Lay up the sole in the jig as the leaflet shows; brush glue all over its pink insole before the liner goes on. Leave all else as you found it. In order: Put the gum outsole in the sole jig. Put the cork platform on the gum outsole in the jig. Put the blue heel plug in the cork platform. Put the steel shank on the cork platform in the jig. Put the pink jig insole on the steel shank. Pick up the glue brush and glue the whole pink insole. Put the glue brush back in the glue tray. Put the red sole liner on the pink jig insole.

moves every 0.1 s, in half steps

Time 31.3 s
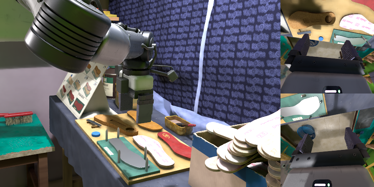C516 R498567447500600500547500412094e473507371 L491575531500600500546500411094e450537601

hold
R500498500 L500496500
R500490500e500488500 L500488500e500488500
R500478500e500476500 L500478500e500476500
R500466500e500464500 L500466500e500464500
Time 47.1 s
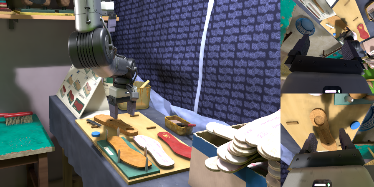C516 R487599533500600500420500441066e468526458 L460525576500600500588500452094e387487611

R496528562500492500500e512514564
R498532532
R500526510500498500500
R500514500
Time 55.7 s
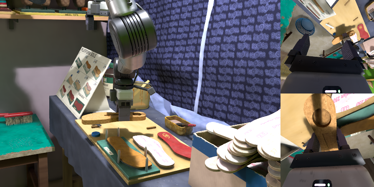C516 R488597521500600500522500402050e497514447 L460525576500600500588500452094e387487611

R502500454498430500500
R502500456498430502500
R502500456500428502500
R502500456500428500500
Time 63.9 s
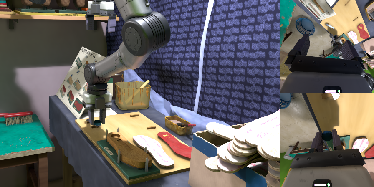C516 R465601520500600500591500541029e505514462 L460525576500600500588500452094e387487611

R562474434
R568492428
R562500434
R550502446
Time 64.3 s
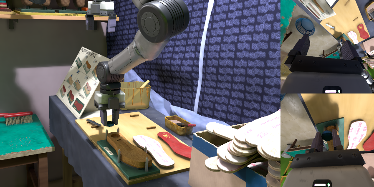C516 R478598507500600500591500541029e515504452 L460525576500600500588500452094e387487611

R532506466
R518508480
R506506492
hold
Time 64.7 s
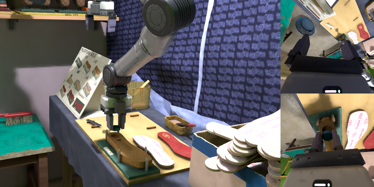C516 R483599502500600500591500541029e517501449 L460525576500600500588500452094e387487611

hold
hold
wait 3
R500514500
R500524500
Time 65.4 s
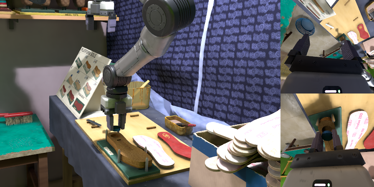C516 R483600502500600500591500541029e516501449 L460525576500600500588500452094e387487611

R500528500
R500522500
R500518500
R500512500500500500511
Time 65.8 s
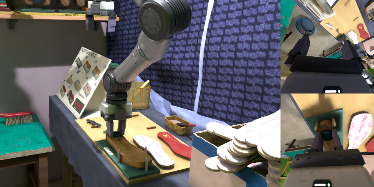C516 R483605502500600500591500541029e514503450 L460525576500600500588500452094e387487611

R500508500
hold
hold
hold
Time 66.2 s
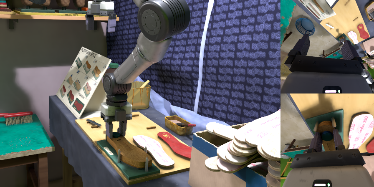C516 R483606502500600500591500541040e514504451 L460525576500600500588500452094e387487611

hold
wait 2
R500494500
R500488500
R500488500
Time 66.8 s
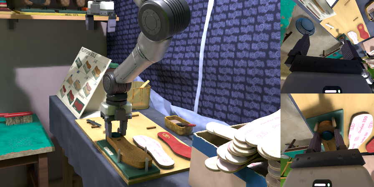C516 R483605502500600500591500541040e514503450 L460525576500600500588500452094e387487611

R500490500
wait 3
R500500500500500500474
hold
hold
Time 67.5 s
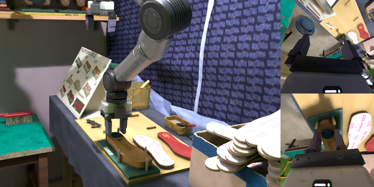C516 R483604502500600500591500541040e515503450 L460525576500600500588500452094e387487611

hold
hold
hold
hold
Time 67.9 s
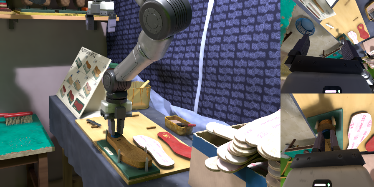C516 R483604502500600500591500541015e515503450 L460525576500600500588500452094e387487611

hold
R500502500
R500508500
R500512500
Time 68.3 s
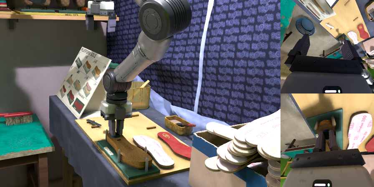C516 R483604502500600500591500541014e515503450 L460525576500600500588500452094e387487611

R500514500
R500516500
R500520500
R500520500
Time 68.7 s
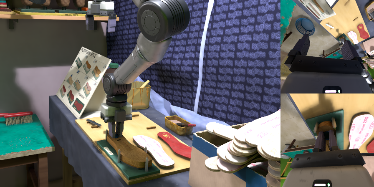C516 R483606502500600500591500541014e514504451 L460525576500600500588500452094e387487611

R500520500
R500522500
R500524500
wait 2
R500510500
R500496502
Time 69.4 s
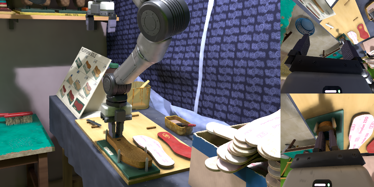C516 R483606502500600500591500541014e514504451 L460525576500600500588500452094e387487611

R492472514500498500500
R484452532500492500518
R470462558500486500500
R457482580500480500500e488530556
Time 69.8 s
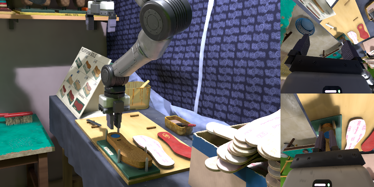C516 R480600508500600500589500545014e515504453 L460525576500600500588500452094e387487611

R447496594500478500500e478542572
R447500596500478500500
R447500594500478500500
R447500594500478500500
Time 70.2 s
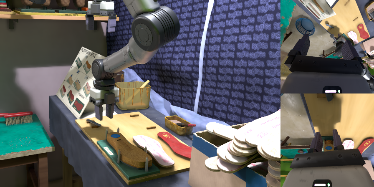C516 R471599524500600500582500557032e509513468 L460525576500600500588500452094e387487611

R451500592500478500500
R453502588500478500500
R462510572500482500500
R470522554500486500500
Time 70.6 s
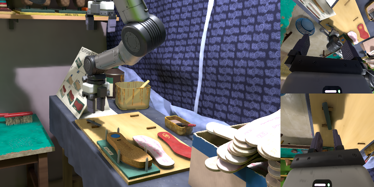C516 R460600545500600500571500570032e502519484 L460525576500600500588500452094e387486611

R484526528
R494522510
R500514500
hold
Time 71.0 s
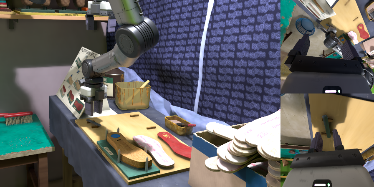C516 R458604548500600500569500572032e498521488 L460525576500600500588500452094e387486611

hold
hold
hold
R500510500
R500522500
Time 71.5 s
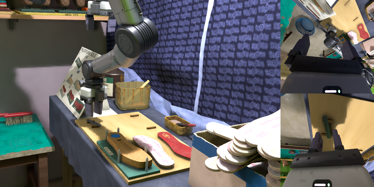C516 R458605549500600500569500572032e498521488 L460525576500600500588500452094e387487611

R500536500
R500540500
R500532500
R500520500500500500477
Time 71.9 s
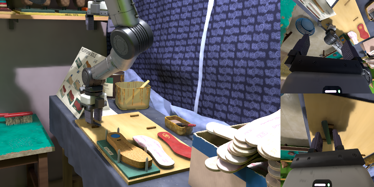C516 R458612549500600500569500572032e494522490 L460525576500600500588500452094e387487611

R500512500
hold
R500502500
hold
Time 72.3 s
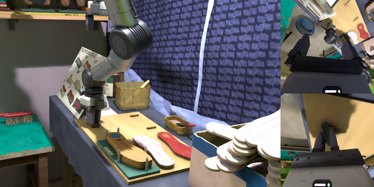C516 R458614549500600500569500572017e493523491 L460525576500600500588500452094e387487611

hold
hold
hold
R500500500500500500496
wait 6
R500484500
R500466498
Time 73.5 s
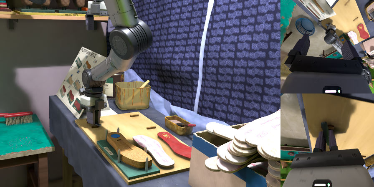C516 R457613549500600500569500572013e494522490 L460525576500600500588500452094e387487611

R506442490500502500500
R514430478500504500500
R530444448500508500500
R545470418500512500500e554470428
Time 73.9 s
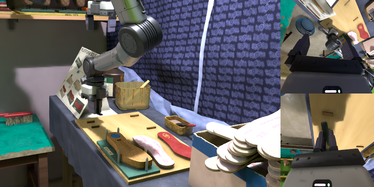C516 R460601544500600500571500570013e502519483 L460525576500600500588500452094e387487611

R553490398500514500500
R555498396500514500500
R555500396500514500500
R555500396500514500500
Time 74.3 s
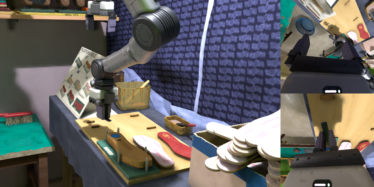C516 R471599523500600500578500563013e512511465 L460525576500600500588500452094e387487611

R557500396500514500500
R555502396498514500500
R555502398498514500500
R553500400500514500500
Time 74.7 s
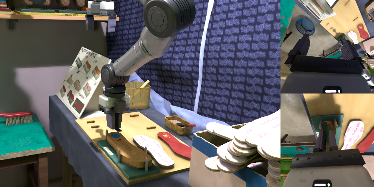C516 R483599501500600500584500555013e518500451 L460525576500600500588500452094e387487611

R549500412500512500500
R539500426500510500500
R526504452500506500500
R516506470500504500500
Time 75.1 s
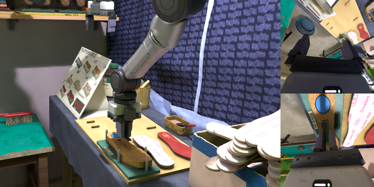C516 R491600486500600500587500549013e522492443 L460525576500600500588500452094e387487611

R506506488
hold
hold
hold
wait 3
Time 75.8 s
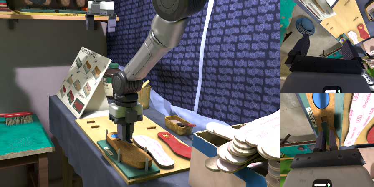C516 R492600485500600500588500548013e522491442 L460525576500600500588500452094e387487611

R500510502
R500522502
R498524502
R500520502
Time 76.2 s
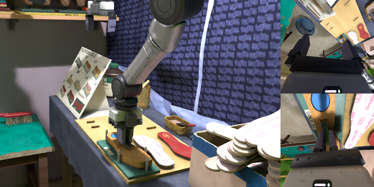C516 R492604485500600500588500548013e520493443 L460525576500600500588500452094e387487611

R500514500
R500512500500500500511
hold
hold
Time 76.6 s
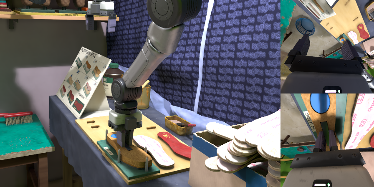C516 R492606485500600500588500548018e519495444 L460525576500600500588500452094e387487611

R502500500
hold
hold
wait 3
R500488500
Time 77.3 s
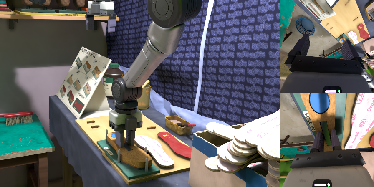C516 R492606485500600500588500548024e519495444 L460525576500600500588500452094e387487611

R502476500
R514466500500502500500
R532466500500506500540
R558476500500510500540
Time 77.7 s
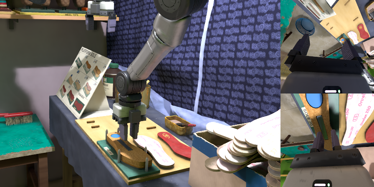C516 R496600485500600500589500545024e523490442 L460525576500600500588500452094e387487611

R582490501500514500540
R592500501500516500540
R590504503500516500540
R572512502500514500533
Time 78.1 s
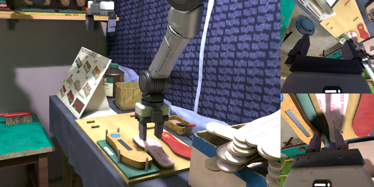C516 R512599485500600500593500537042e528485444 L460525576500600500588500452094e387487611

R552522500500510500500
R526526498500506500500
R510522500
hold
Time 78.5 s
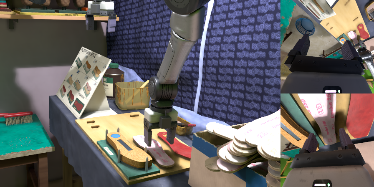C516 R519604485500600500595500532066e528486446 L460525576500600500588500452094e387487611

R500504500
hold
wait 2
R500510500
R500522500
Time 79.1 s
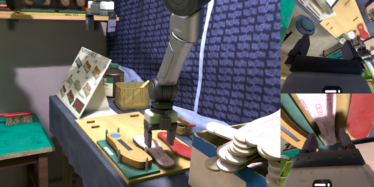C516 R520606485500600500595500532066e527487447 L460525576500600500588500452094e387487611

R500536500
R500540502
R500532502
R500520502500500500476
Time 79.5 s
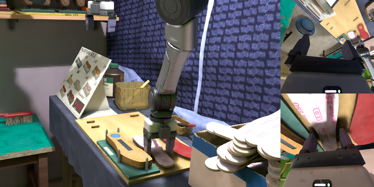C516 R519613485500600500595500532066e524493449 L460525576500600500588500452094e387487611

R500512500
hold
hold
hold
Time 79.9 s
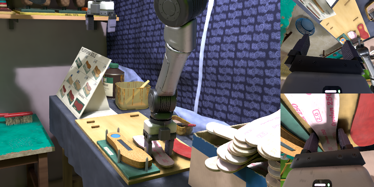C516 R519614485500600500595500532060e523494450 L460525576500600500588500452094e387487611

hold
hold
hold
hold
R500500500500500500492
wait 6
R500486500
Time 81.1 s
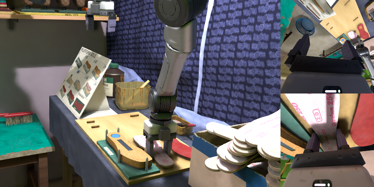C516 R519614485500600500595500532049e523494450 L460525576500600500588500452094e387487611

R500470500
R502448498e526456484
R500434500
R498438502500510500500
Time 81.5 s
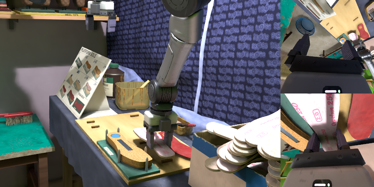C516 R519604485500600500595500532049e528487447 L460525576500600500588500452094e387487611

R492454502500522500500
R484474502500542500500
R478488502500558500500
R474498504502568500500
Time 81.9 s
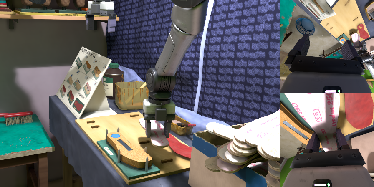C516 R517598486500600499600500505049e528483443 L460525576500600500588500452094e387487611

R474500504502568500500
R476500502500568500500
R478500502500568500500
R476502504500570500500
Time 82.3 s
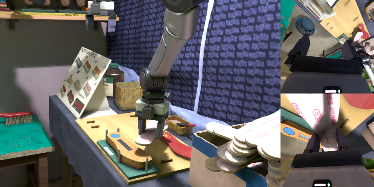C516 R512598486500600500590500457049e524486439 L460525576500600500588500452094e387487611

R476500504500570500500
R474500504500570500500
R476500502500568500500
R476500502500568500500e470518482
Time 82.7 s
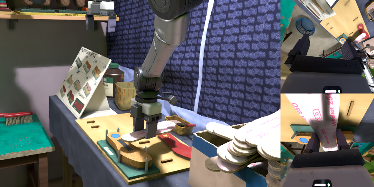C516 R507598487500600500564500423049e518490435 L460525576500600500588500452094e387487611

R476500504500568500500e468518482
R476500504500568500500e462520480
R476500504500570500500e456522478
R476500502500570500500e454522478
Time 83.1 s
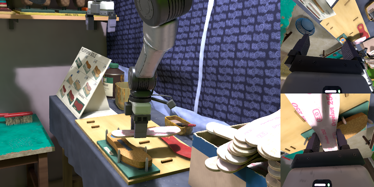C516 R502598488500600500513500401049e510494431 L460525576500600500588500452094e387487611

R476500502500568498500e450522478
R476500504500568498500e446524480
R474500504500568500500
R476500504500570500500
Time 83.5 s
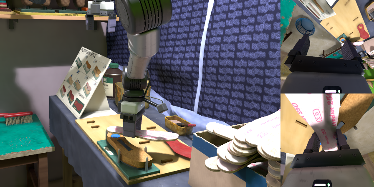C516 R497598488500600500470500404049e499498426 L460525576500600500588500452094e387487611

R476500502500570500500
R476502502500568500500
R476502504500566498500e430524490
R478504504500562498500e432522496
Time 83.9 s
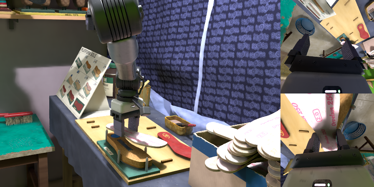C516 R492598489500600500424500435049e485504423 L460525576500600500588500452094e387487611

R480508502500554500500e438520500
R486514502500538500500e454518504
R492516502500520500500
R498510502
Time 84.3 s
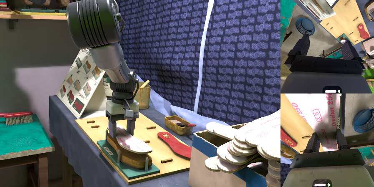C516 R489600489500600500409500459049e475507424 L460525576500600500588500452094e387487611

R500502500500502500500
R500500500
R500500500
hold
hold
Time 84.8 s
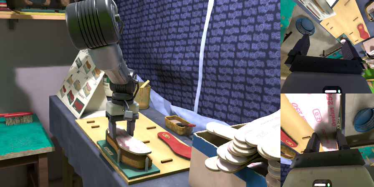C516 R489601489500600500408500460049e474508424 L460525576500600500588500452094e387487611

R502506502500498500500
R502512502
R502518502500498500500
R500522500
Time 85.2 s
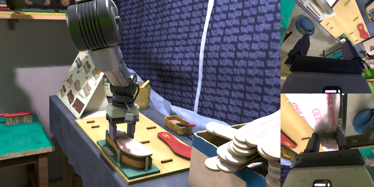C516 R489603490500600500409500459049e475509425 L460525576500600500588500452094e387487611

R500520500
R500516500500500500517
hold
hold
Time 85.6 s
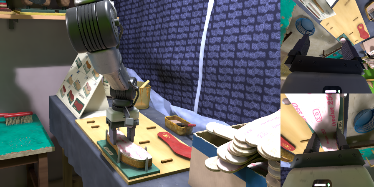C516 R489606490500600500409500459049e474510427 L460525576500600500588500452094e387487611

hold
hold
hold
hold
hold
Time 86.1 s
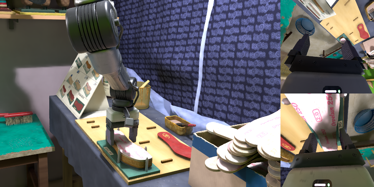C516 R489606490500600500409500459066e474510427 L460525576500600500588500452094e387487611

R500486500
R504470502
R518454510
R538448524500500500474e536486496
